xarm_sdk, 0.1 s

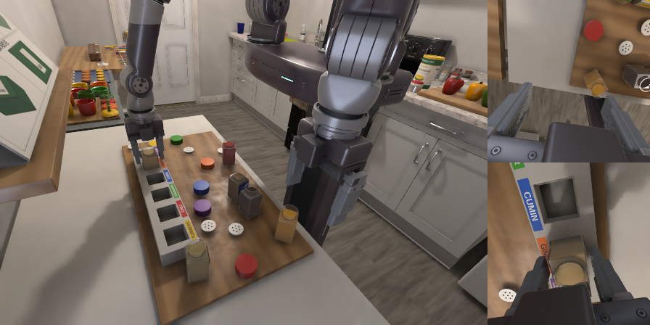R 466 -125 84, 1 0 -100, 100 -1 1, 56. L 267 330 234, 0 0 -100, 0 -100 0, 94. Base. Camera 525 525 495, -43 -71 -57, -88 47 7
right.set_servo_cartesian([465.8, -125.1, 83.6, 179.7, -0.1, 89.7])
right.set_gripper_position(510)
left.set_servo_cartesian([266.6, 329.7, 234.5, -179.9, 0.1, -0.1])
left.set_gripper_position(850)
base.move(0.0, 0.0, 0.0)

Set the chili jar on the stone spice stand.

right.set_servo_cartesian([466.9, -124.5, 99.8, 179.7, -0.1, 89.7])
right.set_gripper_position(546)
left.set_servo_cartesian([266.5, 329.9, 234.5, -179.8, 0.1, -0.1])
base.move(-0.2, 0.0, 0.0)
